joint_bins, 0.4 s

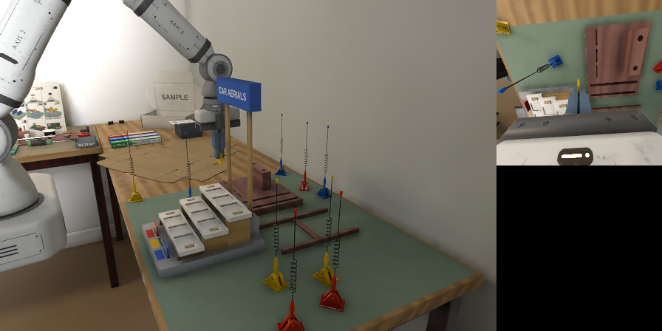R joints 7 27 107 0 46 89, 564 -60 156, 0 0 -100, 99 -11 0, 1. Torso joints 479. Base. Camera 159 -866 431, 50 80 -33, 85 -53 -1

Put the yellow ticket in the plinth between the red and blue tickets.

135 104 179 128 101 121 0 128 128 128 128
